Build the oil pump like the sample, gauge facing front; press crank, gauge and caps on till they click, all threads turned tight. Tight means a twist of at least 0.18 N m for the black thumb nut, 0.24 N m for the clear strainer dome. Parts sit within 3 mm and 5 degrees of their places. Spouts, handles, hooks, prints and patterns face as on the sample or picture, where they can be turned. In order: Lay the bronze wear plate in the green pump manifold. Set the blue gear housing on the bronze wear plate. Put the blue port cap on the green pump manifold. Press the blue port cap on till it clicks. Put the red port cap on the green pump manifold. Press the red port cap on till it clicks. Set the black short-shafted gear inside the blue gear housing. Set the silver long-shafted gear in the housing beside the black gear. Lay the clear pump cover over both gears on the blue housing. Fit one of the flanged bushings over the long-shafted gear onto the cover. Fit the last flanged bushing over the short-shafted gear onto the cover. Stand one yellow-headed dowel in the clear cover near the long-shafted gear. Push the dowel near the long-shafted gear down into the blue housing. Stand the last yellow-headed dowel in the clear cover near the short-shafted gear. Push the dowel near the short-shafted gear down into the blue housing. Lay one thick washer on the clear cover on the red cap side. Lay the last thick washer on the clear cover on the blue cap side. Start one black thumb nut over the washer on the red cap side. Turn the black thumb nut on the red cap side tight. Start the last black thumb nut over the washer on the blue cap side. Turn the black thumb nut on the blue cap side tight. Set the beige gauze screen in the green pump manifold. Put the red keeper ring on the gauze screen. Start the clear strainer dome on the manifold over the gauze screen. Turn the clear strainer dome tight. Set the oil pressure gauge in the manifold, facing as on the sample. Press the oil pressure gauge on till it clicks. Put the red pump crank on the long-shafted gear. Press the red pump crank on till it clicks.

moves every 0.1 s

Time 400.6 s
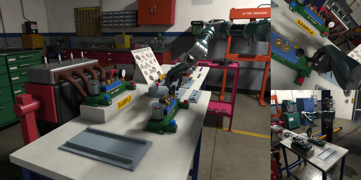C516 R551570503499600500409499540018t515531625i524563626m507563626r490540566l479539559e619494558

Rt500502499i499499499m500499499
Rt500507498i499497499m499497499r500501499l500500499
Rt501511496i499496498m499496497r500500497l500500497
Rt501512497i499494499m499495498l501500497
Ri499494498m500494498r500500497
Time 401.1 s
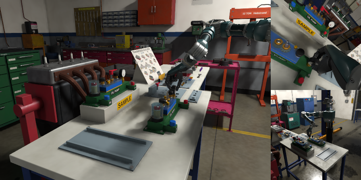C516 R552570503499600500409499540015t515532624i524562625m506562625r490540563l479539557e619495558

R501498498r500500497l501501498
R501497499i499494498l500500498
Rm500495498r500500497l500500498
Rr500500497l500500498
hold
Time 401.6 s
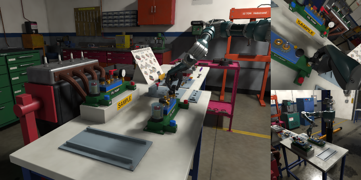C516 R552569503499600500409500540015t515532625i524562625m507562625r491540559l479540554e619494558

Rr500501498l500501498
hold
hold
R501498498r499501499l500501499
hold
hold
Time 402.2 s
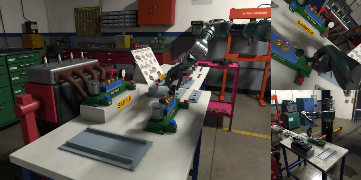C516 R552569503499600500409499540015t515532625i524562625m507562625r490541557l478541552e619494558

R501499499t500512496r500501499
hold
hold
R500495499500499500500
R500492499
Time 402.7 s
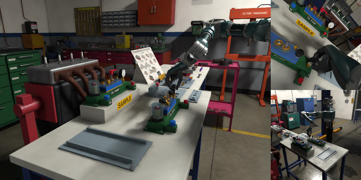C516 R551568503499600500408499540015t515532624i524562625m507562625r490542556l478541551e619494558

R501490498500499500500
R501491498
R501493499500499500500
R500496499
R501498499
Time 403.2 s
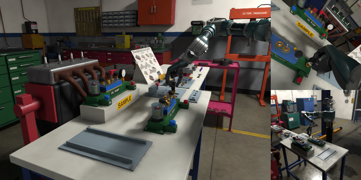C516 R551565503500600500408500539015t515532624i524562625m507562625r490542556l478541551e620492559

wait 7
R501500499
Rt502511497r500501499
hold
hold
R501500499501502500500
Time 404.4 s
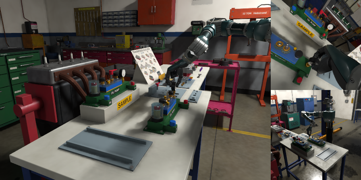C516 R551565503500600500408500539015t515532624i524562625m507562625r490543556l478541551e620492559

R501502499501504499500
R501503499
R500504499500502500500
R501504499
R501504499
